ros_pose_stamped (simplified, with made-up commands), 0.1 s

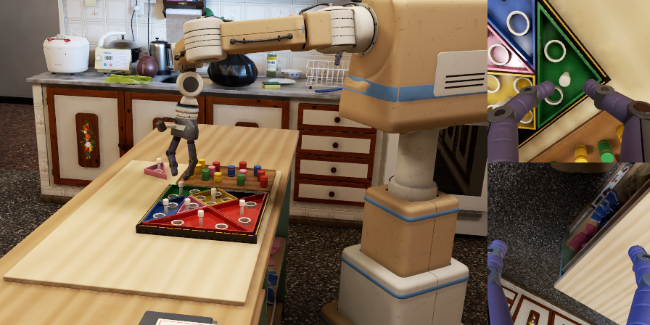R 400 -89 1172, 0 0 -100, 0 100 0, 126, tips 0 -74 146, 0 74 147. L 278 558 921, -8 15 -99, 96 26 -3, 30, tips 0 23 146, 0 -23 147. Base. Camera -1087 1093 1430, 84 -45 -31, -46 -89 3
right_pose: {position: {x: 0.3998, y: -0.0890, z: 1.1721}, orientation: {x: 0.000, y: -1.000, z: 0.001, w: 0.001}}
right_gripper: {position: 0.1261}
right_thumb: {thumb_x: 0.0000, thumb_y: -0.0744, thumb_z: 0.1461}
right_index: {index_x: 0.0000, index_y: 0.0736, index_z: 0.1467}
left_pose: {position: {x: 0.2783, y: 0.5575, z: 0.9209}, orientation: {x: -0.607, y: -0.791, z: -0.036, w: 0.075}}
left_gripper: {position: 0.0296}
left_thumb: {thumb_x: 0.0000, thumb_y: 0.0234, thumb_z: 0.1456}
left_index: {index_x: 0.0000, index_y: -0.0228, index_z: 0.1467}
base: {forward: 0.0000, left: 0.0000, turn_left: 0.000}

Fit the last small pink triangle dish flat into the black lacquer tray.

right_pose: {position: {x: 0.3999, y: -0.0890, z: 1.1721}, orientation: {x: 0.000, y: -1.000, z: 0.001, w: 0.000}}
left_pose: {position: {x: 0.3145, y: 0.5534, z: 0.9241}, orientation: {x: -0.662, y: -0.743, z: -0.058, w: 0.085}}
left_gripper: {position: 0.0302}
left_thumb: {thumb_x: 0.0000, thumb_y: 0.0242, thumb_z: 0.1457}
left_index: {index_x: 0.0000, index_y: -0.0229, index_z: 0.1466}
